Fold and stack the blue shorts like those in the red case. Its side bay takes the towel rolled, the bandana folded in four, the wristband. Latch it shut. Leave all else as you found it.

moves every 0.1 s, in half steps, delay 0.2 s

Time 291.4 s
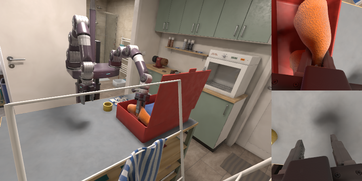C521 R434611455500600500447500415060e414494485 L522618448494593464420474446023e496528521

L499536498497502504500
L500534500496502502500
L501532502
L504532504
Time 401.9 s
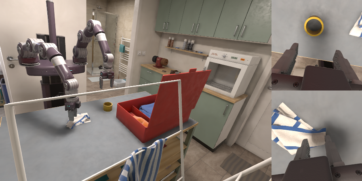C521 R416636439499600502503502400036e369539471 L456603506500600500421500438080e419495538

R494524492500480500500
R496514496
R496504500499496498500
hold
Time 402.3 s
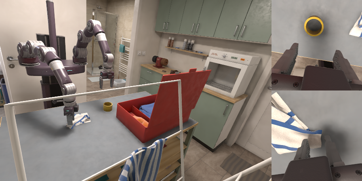C521 R414642436499600503519503402036e368545468 L456603506500600500421500438080e419495538

hold
R498498501500506500500
R498500501500510500500
R496502502500512500500
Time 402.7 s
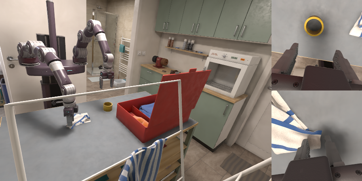C521 R414643436500600502521503402036e368545468 L456603506500600500421500438080e419495538

R496504504500514500500
R496506504497516499500
R496508502497518499503
R496512502500518500500
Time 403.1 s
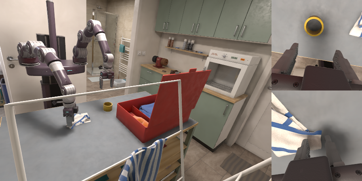C521 R414644436499600503512503401036e368545468 L456603506500600500421500438080e419495538

R496514502500518500500
R496516502500516500500
R498516501500512500500
R498518501
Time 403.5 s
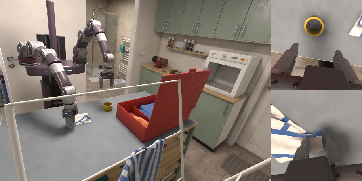C521 R413647437500600502499502400039e369547468 L456603506500600500421500438080e419495538

R496520502499502498496
hold
R497502504
R498500505
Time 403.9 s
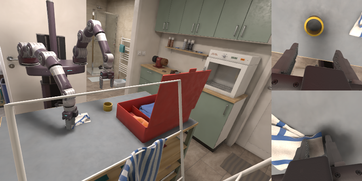C521 R413651437500600502493502400035e369551468 L456603506500600500421500438080e419495538

R498500505500500500495
hold
R497500504500500500497
R496500506
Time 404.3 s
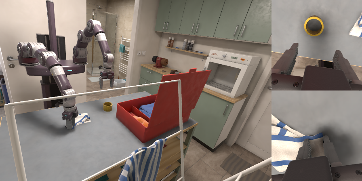C521 R414651437500600501493501400030e369551469 L456603506500600500421500438080e419495538

R496500506500500500497
hold
R497500504500500500497
R498500505
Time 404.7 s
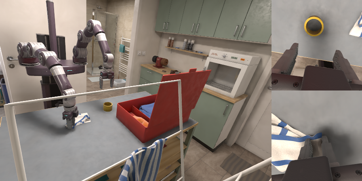C521 R414651438500600502493502400024e369550469 L456603506500600500421500438080e419495538

R498500505498500501497
hold
R497500504500498500497
R498500505
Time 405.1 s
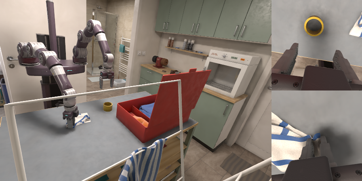C521 R414651439500600501493501400018e369550469 L455603506500600500421500438080e419495538

R498500505500500500497
hold
R497500504500500500494
R496500506500500500494
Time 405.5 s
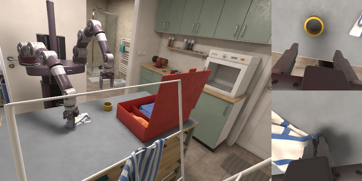C521 R414651439500600501493501400012e369550470 L456603506500600500421500438080e419495538

R496500506
R498500505
R498500505
hold
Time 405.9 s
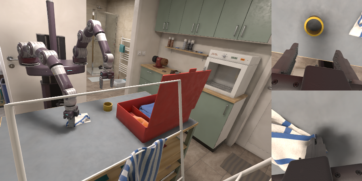C521 R414651440500600501493501400002e369549470 L456603506500600500421500438080e419495538

hold
hold
R499492503500498500500
R500484504500496500500
R502478504498496501500
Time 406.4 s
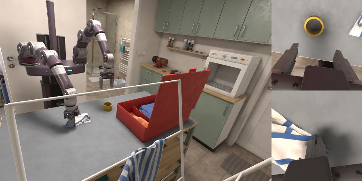C521 R414651441500600501493501400002e370549470 L456603506500600500421500438080e419495538

R500478504498496501500
R501478506498494501500
R502480508499492498500
R502482508500492500500
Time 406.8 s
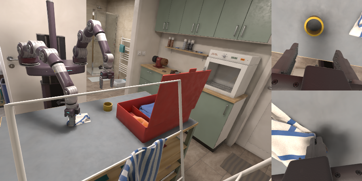C521 R414648441500600500496500400002e370546471 L456603506500600500421500438080e419495538

R503486510500492500500
R505488511500490500500
R504490512500488500500
R505488513500488500500
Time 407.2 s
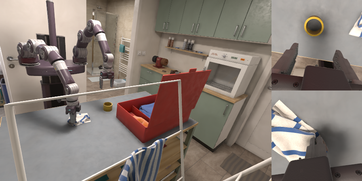C521 R415644443500600500502500400002e370542472 L456603506500600500421500438080e419495538

R504490516500488500500
R505492518500486500500
R504492521500484500500
R504492521500484500500
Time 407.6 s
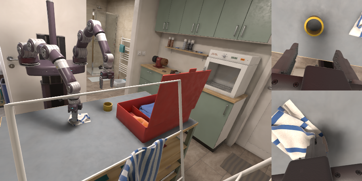C521 R417642446500600500511500401002e371541474 L456603506500600500421500438080e419495538

R505492520500486500500
R505494520502486499500
R505496520502484499500
R505498518500484500500
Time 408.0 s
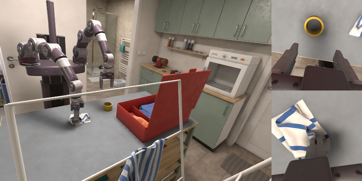C521 R418641450500600500522500402002e372539476 L456603506500600500421500438080e419495538

R505498518500486500500
R505498518500486500500
R505498515500486500500
R505498515500486500500
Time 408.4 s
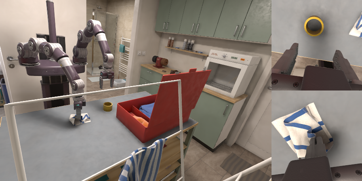C521 R420641454500600500533500406002e373538478 L456603506500600500421500438080e419495538

R505498515499488498500
R505500513499488498500
R504498512500488500500
R504498512500488500500
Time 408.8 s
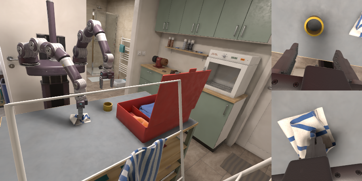C521 R422641457500600500542500409002e374538480 L456603506500600500421500438080e419495538

R504500512500488500500
R504500512500490500500
R503498510500492500500
R502498508502492499500
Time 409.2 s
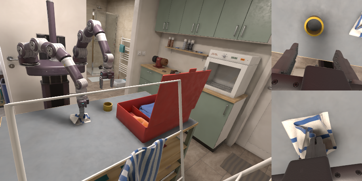C521 R423641459500600500550500414002e375539482 L456603506500600500421500438080e419495538

R502500508502492499500
hold
hold
hold
